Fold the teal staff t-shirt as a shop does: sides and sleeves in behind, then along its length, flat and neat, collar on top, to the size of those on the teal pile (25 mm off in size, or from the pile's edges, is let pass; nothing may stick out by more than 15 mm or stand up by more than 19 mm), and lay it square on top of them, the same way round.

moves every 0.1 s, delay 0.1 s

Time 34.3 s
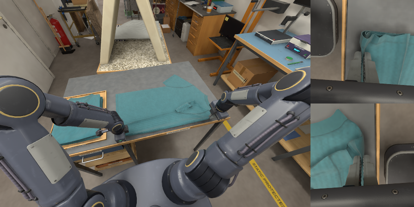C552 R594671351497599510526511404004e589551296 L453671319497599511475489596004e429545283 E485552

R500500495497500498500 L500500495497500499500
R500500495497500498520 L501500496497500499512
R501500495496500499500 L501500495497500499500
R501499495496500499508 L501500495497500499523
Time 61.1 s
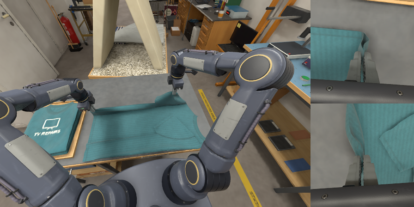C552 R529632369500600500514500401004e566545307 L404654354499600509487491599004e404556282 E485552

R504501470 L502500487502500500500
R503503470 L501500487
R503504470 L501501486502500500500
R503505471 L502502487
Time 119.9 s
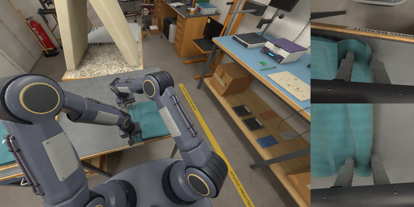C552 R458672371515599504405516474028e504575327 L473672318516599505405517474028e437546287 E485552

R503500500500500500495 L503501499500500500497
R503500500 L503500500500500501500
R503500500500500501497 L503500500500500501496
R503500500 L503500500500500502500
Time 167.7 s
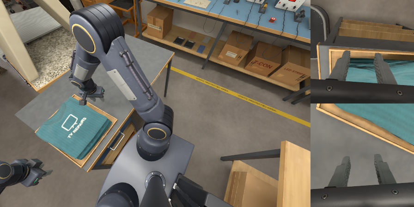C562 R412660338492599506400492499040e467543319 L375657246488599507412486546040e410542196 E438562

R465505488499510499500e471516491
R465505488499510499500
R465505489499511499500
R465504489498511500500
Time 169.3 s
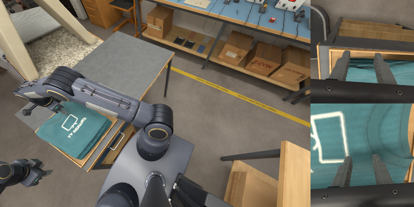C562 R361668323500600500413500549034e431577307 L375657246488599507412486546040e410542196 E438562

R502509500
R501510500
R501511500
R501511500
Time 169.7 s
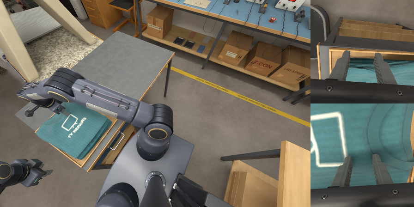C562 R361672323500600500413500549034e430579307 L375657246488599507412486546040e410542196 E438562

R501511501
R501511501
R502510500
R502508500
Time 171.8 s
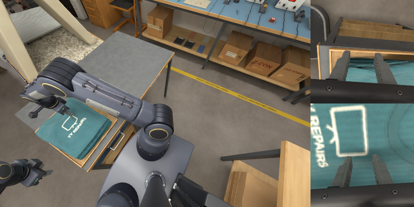C562 R371668319500600500411500545034e435568306 L375657246488599507412486546040e410542196 E438562

R525499492500496500500
R520500494500497500500
R511501497
R505503499
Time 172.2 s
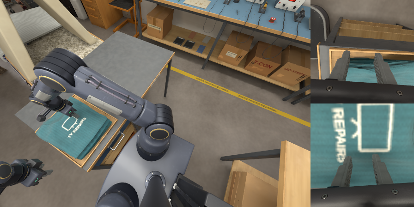C562 R380668316500600500408500540034e440560305 L375657246488599507412486546040e410542196 E438562

R501507500
R501509500
R501510500
R501511500
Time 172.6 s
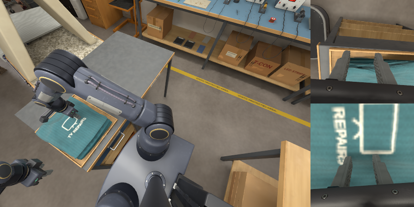C562 R380671316500600500408500540034e440561305 L375657246488599507412486546040e410542196 E438562

R501512500
R501511500
R501511499
R501510500
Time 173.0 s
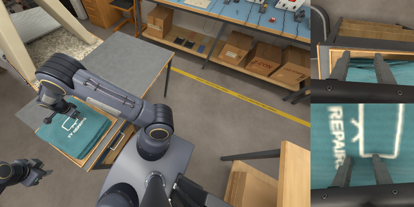C562 R380676316500600500408500540034e438564305 L375657246488599507412486546040e410542196 E438562

R501508500
R502506500
hold
hold
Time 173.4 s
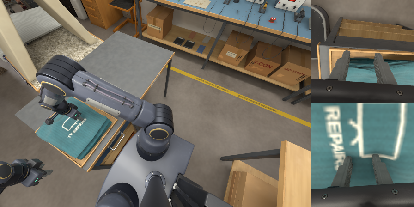C562 R380679316499600500408500540034e436566305 L375657246488599507412486546040e410542196 E438562

hold
R502496500
R502488500
R502482500
R501479500
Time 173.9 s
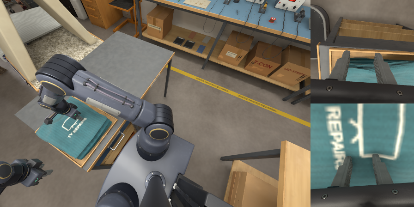C562 R380677316500600500408500540034e437565305 L375657246488599507412486546040e410542196 E438562

R501479500
R502482500
R505488504500499500500
R510493508500498500500
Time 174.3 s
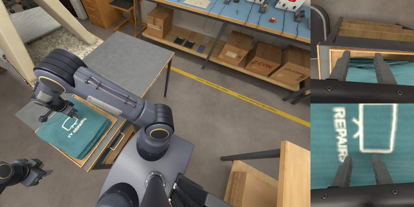C562 R380669316500600500408500540034e440560305 L375657246488599507412486546040e410542196 E438562

R516494514500497500500e510492512
R521492518500497500500e514490515
R524490521500496500500e516488515
R526490522500496500500e518488515
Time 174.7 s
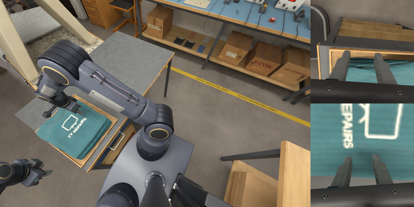C562 R386665322500600500407500537034e445556309 L375657246488599507412486546040e410542196 E438562

R527490524500496500500
R527490524500496500500
R526489523500495500500
R527489524500495500500
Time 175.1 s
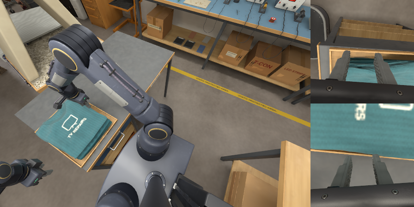C562 R397661331500600500405500531034e454550315 L375657246488599507412486546040e410542196 E438562

R527490524500496500500
R527490523500496500500
R528490524500496499500
R527490523500496499500
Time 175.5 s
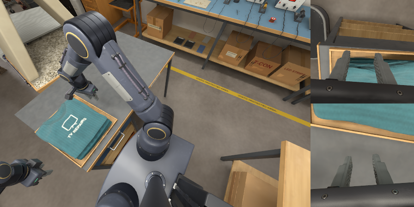C562 R408657342499600500403499524034e463546320 L375657246488599507412486546040e410542196 E438562

R524491521500496500500
R522491520501496500500
R517493515501497500500
R512495510500498500500
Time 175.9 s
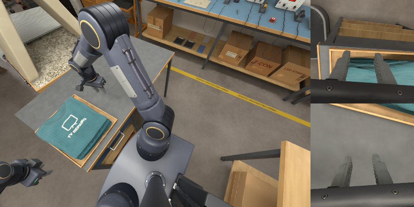C562 R419653351500600500402500518034e471543324 L375657246488599507412486546040e410542196 E438562

R507497505
hold
hold
hold
E507498
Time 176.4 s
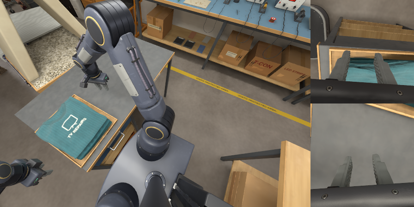C562 R422652354500600500401500517034e474542325 L375657246488599507412486546040e410542196 E438562

E528494
E560488
E594482
E622477
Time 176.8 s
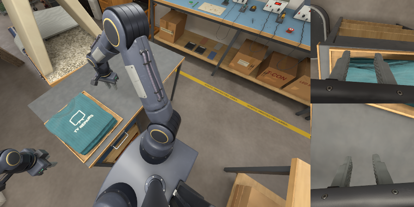C560 R440653364500600500405500531034e488543327 L378658263489599509420486558040e406542209 E446560

E639473
E644472
E634474
E613478
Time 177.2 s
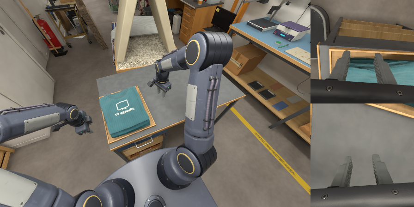C554 R522655374500600500437500578034e542545317 L415660324495599513464486592040e408544263 E480554

E581485
hold
hold
hold
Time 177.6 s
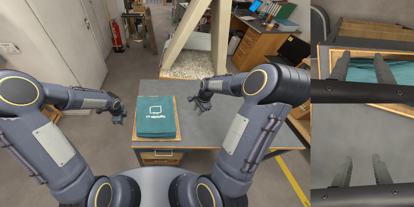C550 R569656358500600500467500594034e568546298 L451661346500599514498486599040e424546291 E499550

hold
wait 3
R500497497500499500505 L499497498500499500504
R501495494500499500515 L498494497500498500514
R502492491500498500500 L497489496500497499500
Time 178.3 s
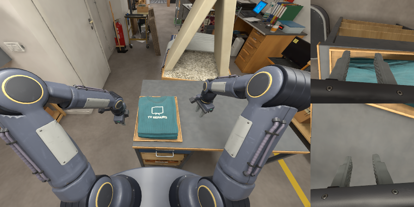C550 R571656356500600500468500595034e569546296 L453661347500599514498486599040e425545292 E500550

R503489489500497500520 L496486495500497499517
R503488488500497500500 L494485494500496500500
R503488487500497500511 L494485494500495500511
R503487486500496500500 L495484494500495499500
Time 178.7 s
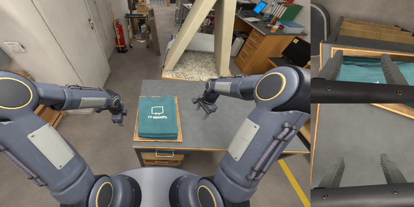C550 R572652352500600500464500593061e571543291 L451655345500599514493486599064e424543287 E500550

R503487487500496500512 L495484494500496499511
R503487487500496500500 L495484494500496499500
R503487487500497500511 L495484494500496500510
R503487486500497500500 L495483494500495500500
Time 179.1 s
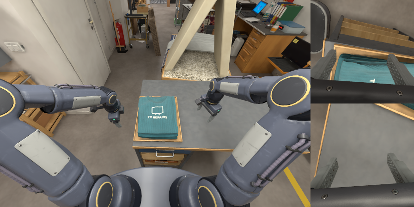C550 R573646347500600500459500591084e573540284 L449649343501599514487486598086e423541280 E500550

R503487486500496500511 L495483494500495499510
R503488487500496500500 L495485494500496499500
R502489489500497500504 L495486495500496499504
R502491491500498500500 L496489495500497500500
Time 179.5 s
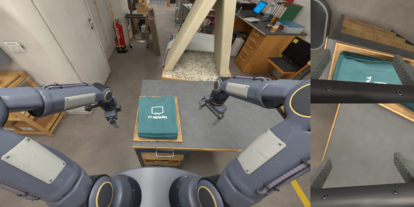C550 R574641342500600500454499589106e574538277 L446642341501599514480486597106e422539273 E500550

R502494493 L497492497500498500500
R501497496 L498496498
L499498499
hold
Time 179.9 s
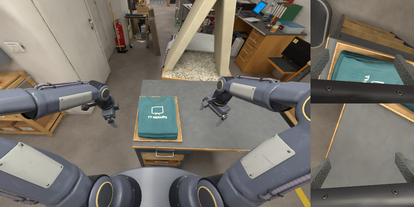C550 R575639339500600500453499588110e575537273 L445638340500599514476486596110e422538270 E500550

hold
R500499499
hold
hold
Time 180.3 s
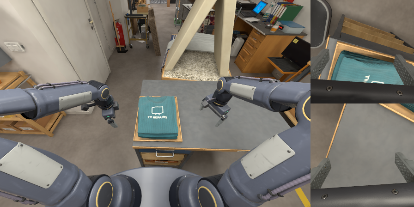C550 R575639339500600500453500588110e575537273 L445638340500599514476487596110e422538270 E500550

hold
hold
hold
hold
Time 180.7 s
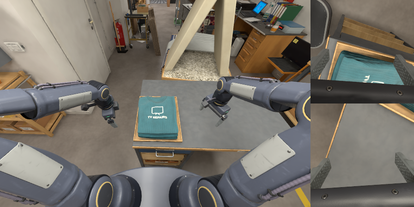C550 R575638339500600500453500588110e575537273 L445638340500599514476486596110e422538270 E500550

done
